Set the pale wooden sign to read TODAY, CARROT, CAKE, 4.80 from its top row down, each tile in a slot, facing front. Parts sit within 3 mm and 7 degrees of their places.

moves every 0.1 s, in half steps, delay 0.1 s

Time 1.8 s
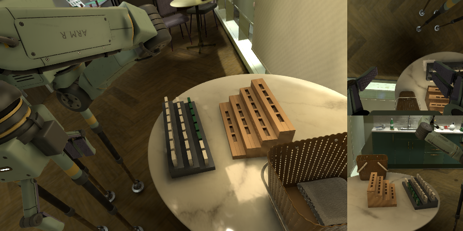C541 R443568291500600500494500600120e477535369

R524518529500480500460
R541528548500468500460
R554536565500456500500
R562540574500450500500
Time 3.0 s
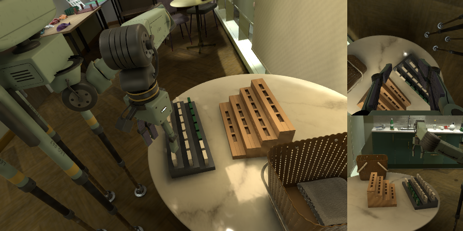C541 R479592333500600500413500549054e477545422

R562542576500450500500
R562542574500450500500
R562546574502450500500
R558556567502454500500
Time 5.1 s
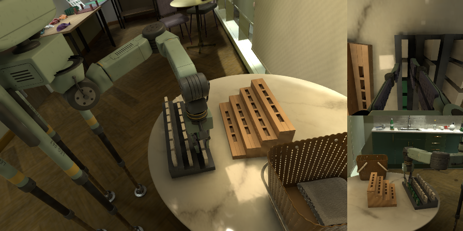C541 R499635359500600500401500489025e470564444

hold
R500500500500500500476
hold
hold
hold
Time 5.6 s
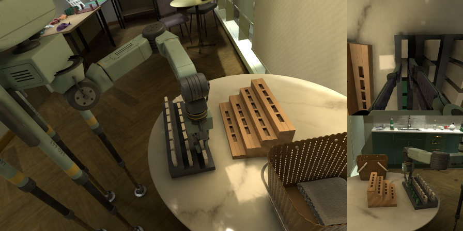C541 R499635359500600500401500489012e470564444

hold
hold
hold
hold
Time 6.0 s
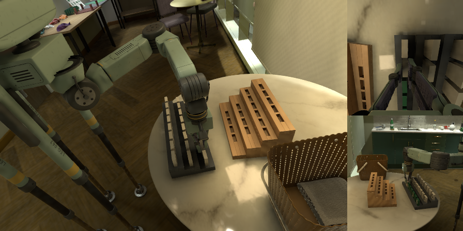C541 R499635359500600500401500489011e470564444

R500480500
R502456500
R508430504
R515412513
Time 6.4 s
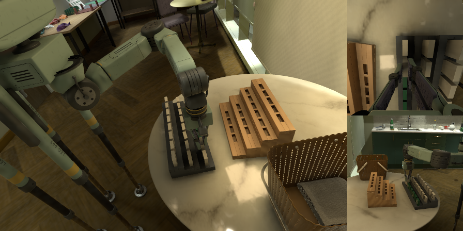C541 R500626359500600500401500489011e469560444

R535412528500502500500
R554424541
R569444552500504500500
R579456560502504500500
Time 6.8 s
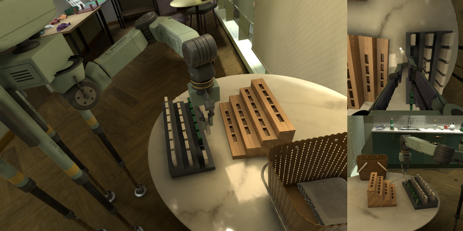C541 R510610367500600499400500491011e466554446

R585464563502504500500
R583468561500506498500
R583468561500506498500
R585466565502504498500
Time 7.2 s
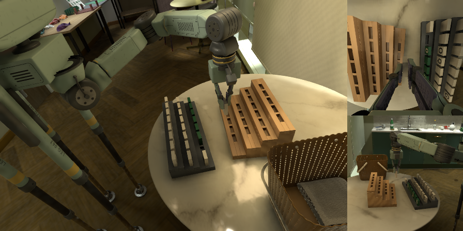C541 R528602381499600499400499495011e466554446

R585468565502504498500
R585468563502504498500
R585468563502504498500
R585468561500506498500
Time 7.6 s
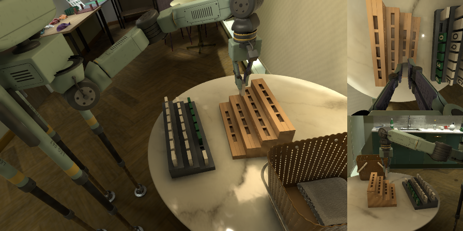C541 R546595395499600499400499498011e470552440

R585478563
R581494561502504498500
R565530548
R548564533
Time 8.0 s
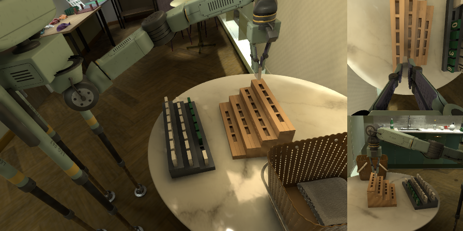C541 R562594407499600499400499501011e478554428

R525566517502502498500
R510548507
R502520500
R500506500
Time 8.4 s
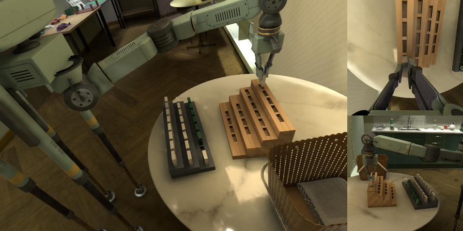C541 R566604409500600500400500502011e479559428

hold
hold
R500510500
R502522500
R502528500
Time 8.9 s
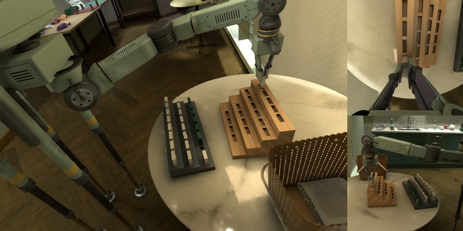C541 R566607409500600500400500502011e479560429

R500524500
R500514500
hold
hold
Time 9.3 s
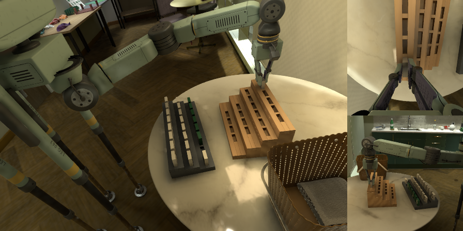C541 R566610409500600500400500502011e479561430

R500502498500500500510
R500502498500500500506
hold
hold
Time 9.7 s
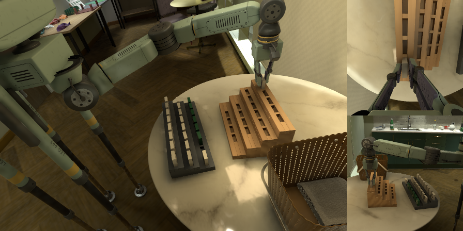C541 R566610409499600500400499502017e479561430

R500490500
R500472500
R484458493
R457454480500498500500
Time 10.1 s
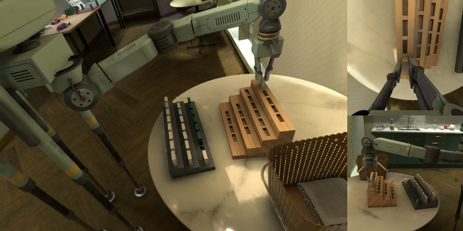C541 R565605409500600500400500502018e478559430

R430462466500496500500
R414482459500496500500
R406498455500496500500
R406504453
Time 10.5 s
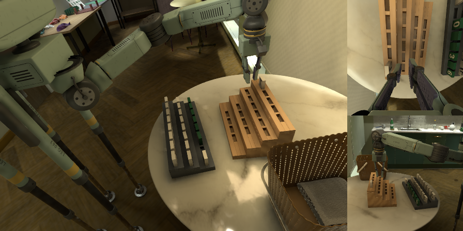C541 R548600400501600500400501499018e469555443

R406504453498496502500
R403504451498494502500
R402504453
R402504453500496502500
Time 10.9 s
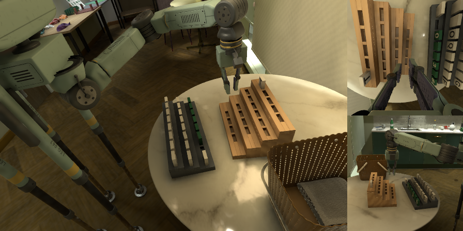C541 R527601390501600500400501496018e461553451

R404504453500494502500
R403504451e483498515
R405506451498496504500e485496511
R404506453498496504500e488492507
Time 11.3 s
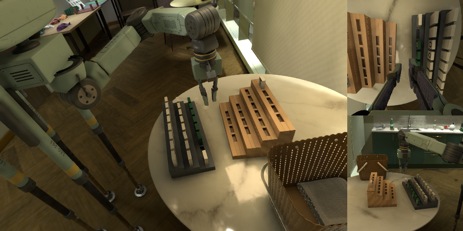C541 R507602380501600500400501493018e456551454

R406514453500496502500e492492504
R412528455500496502500
R430552464498496502500
R453574475
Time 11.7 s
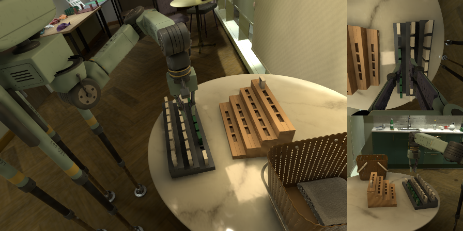C541 R489608371501600500401501490018e456551455

R475576487
R488558493
R496534498
R500516500500500500500
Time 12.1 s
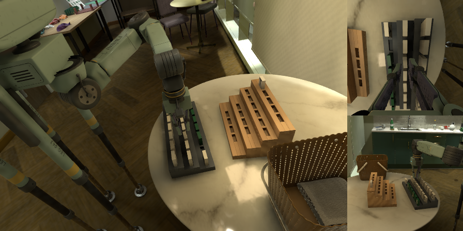C541 R485621369500600500401500489018e457556455

R500504500
hold
hold
R500522500500500500507
R500544500
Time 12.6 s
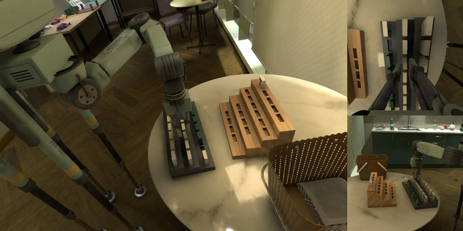C541 R485623369500600500401500489018e458556455

R500548500
R500536500
R500520500
hold
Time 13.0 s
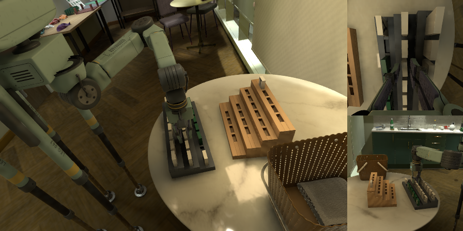C541 R485631369500600500401500489024e459560455

hold
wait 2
R500500500500500500476
hold
hold
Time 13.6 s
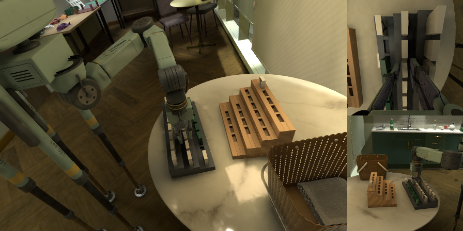C541 R485631369500600500401500489021e459560455

hold
hold
hold
hold
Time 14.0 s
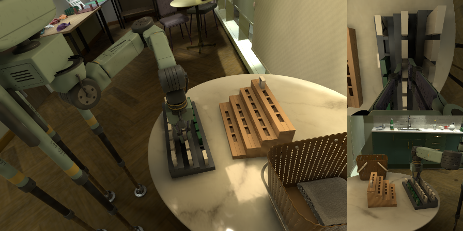C541 R485631369500600500401500489011e459560455

hold
R500482500
R502458502500498500500
R506432502500492500500
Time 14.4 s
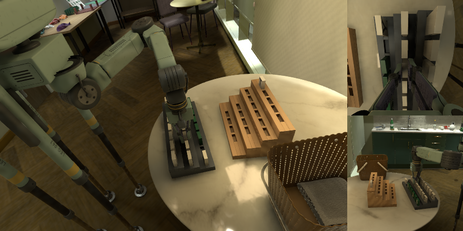C541 R485629369500600500401500489011e458558455

R516418505500482500500
R543422514500454500500
R569438526500426502500
R584454531500410502500e501474488
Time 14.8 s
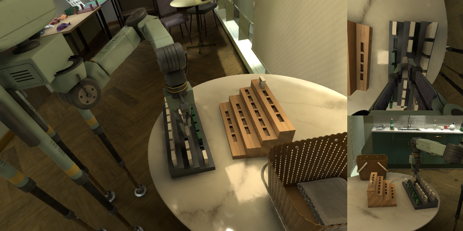C541 R492612371500600500406500465011e455549454

R586466531500408500500e515502487
R588472531502406498500e517500485
R588474531502406498500
R586472531502406498500e515480475
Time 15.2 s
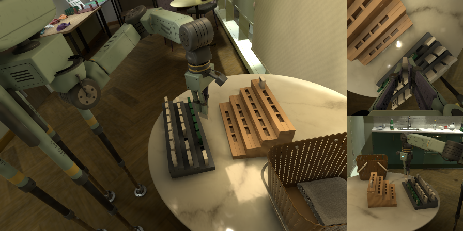C541 R510605378499600500450499414011e458547451

R588472531500404498500e523498475
R586474531500406498500e528502473
R588476531502406498500
R588474531502406498500
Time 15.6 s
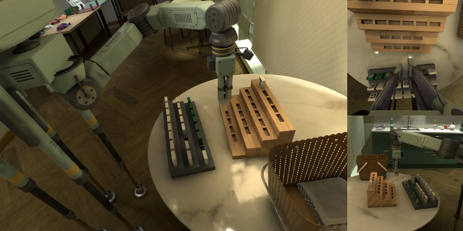C541 R529599385499600499519499402011e464546444

R587474529502408498500
R586472531502406498500
R588474531502406498500
R589484529502406498500
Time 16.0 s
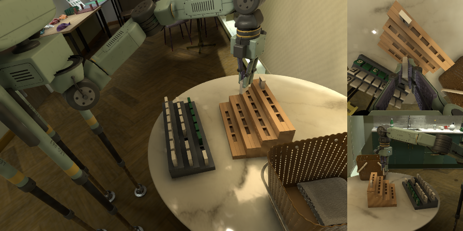C541 R548593392499600500578501437011e471543433

R585502529502410498500
R567538524502430498500
R545568515502452498500
R524566507502474498500
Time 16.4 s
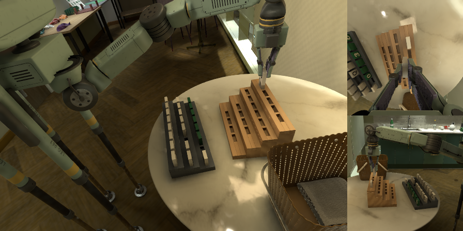C541 R564596397499600500600501490011e479549422

R510546503500490498500
R502520502
hold
hold
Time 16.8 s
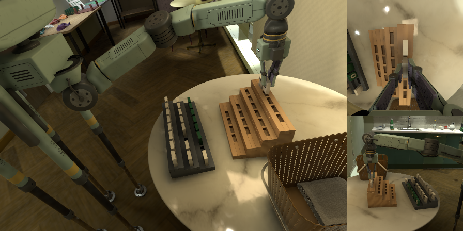C541 R566604398500600500600500499011e479552423

R500510498
R500520500
R500526500
R500524500
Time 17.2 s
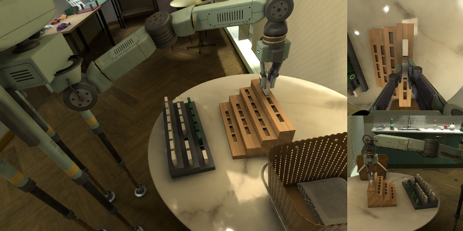C541 R566607398500600500600500498011e479553424

R500514500
R500504500
hold
hold
R500502500500500500510
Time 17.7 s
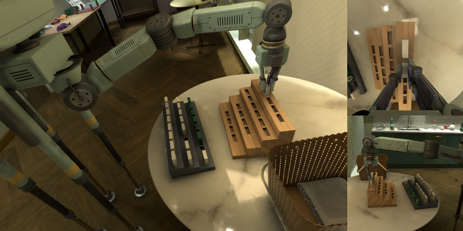C541 R566610398500600500600500498011e479554424

R500502500500500500506
hold
hold
R500488500
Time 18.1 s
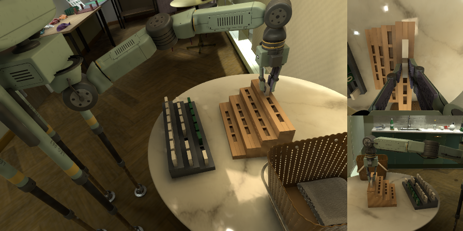C541 R566610398500600500600500498017e479554424

R500468500
R480454501500518500500
R446452501500550500500
R416464505500576500500
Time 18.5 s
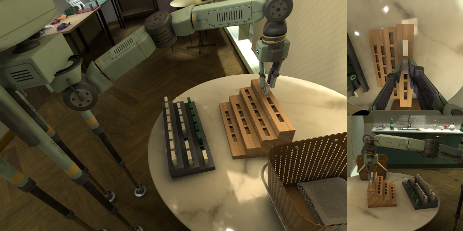C541 R563603398500600500599500488017e476549429

R397480506500590500500
R388494506500600502500
R386498504500602502500
R388500504500600502500e434508572
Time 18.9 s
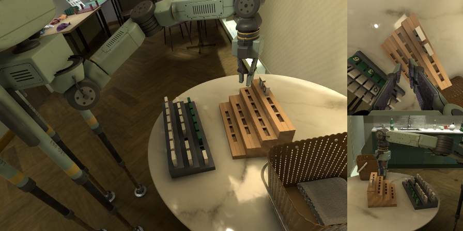C541 R541599399501600500571500429017e461544446

R386500506500604502500
R386500506500602504500
R386500506500602504500
R388502506500600504500
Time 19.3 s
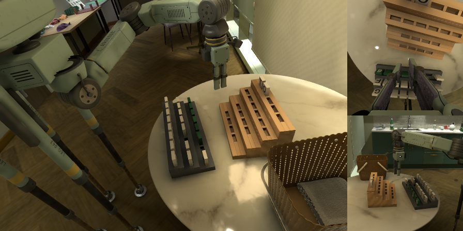C541 R517599400501600501503501400017e446547460

R390502506498600504500
R386500504498602502500
R386500504500602502500e438534541
R388508506500600502500e430522534
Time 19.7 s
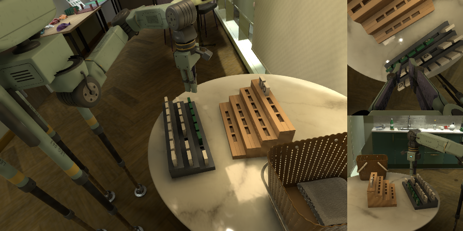C541 R493599401501600500435501424017e433554470

R394520504500598502500e426516530
R408544503500584502500e433518524
R438570503500556504500e459536520
R464578502500534504500
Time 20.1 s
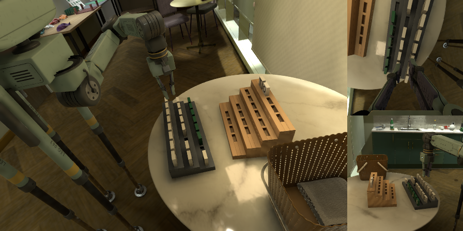C541 R472606402501600500402501478017e419559475

R484566499500516502500
R494540500
R498516500
hold
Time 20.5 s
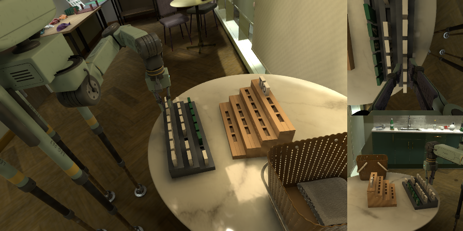C541 R469617402500600500401500489017e418564477

hold
R502522500500500500507
R502544500
R500548500
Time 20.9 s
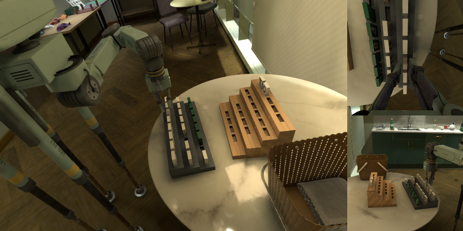C541 R469621402500600500401500489020e419567477

R500536500
R500518500
R500506500
hold
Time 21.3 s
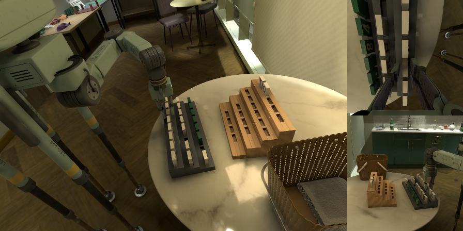C541 R469627402500600500401500489024e419569477

hold
R500498500500500500476
hold
R500500500
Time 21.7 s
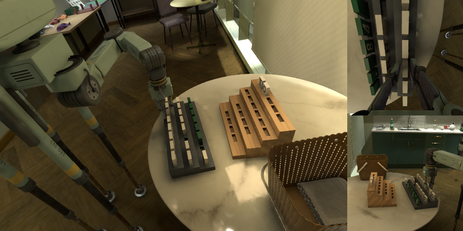C541 R469627402500600500401500489018e419569477

hold
hold
hold
hold
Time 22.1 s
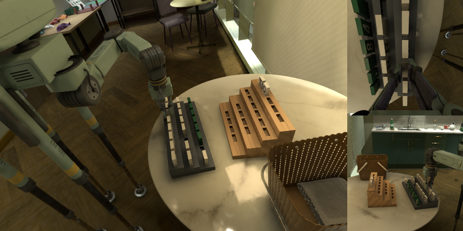C541 R469627402500600500401500489011e419569477

hold
R500480500
R502458500
R510432499
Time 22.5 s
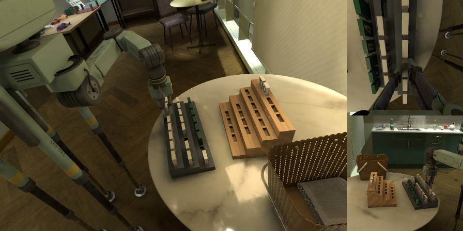C541 R469623402500600500401500489011e419567477

R522418495
R553426491500502502500
R581444486500504500500
R599462483500504500500
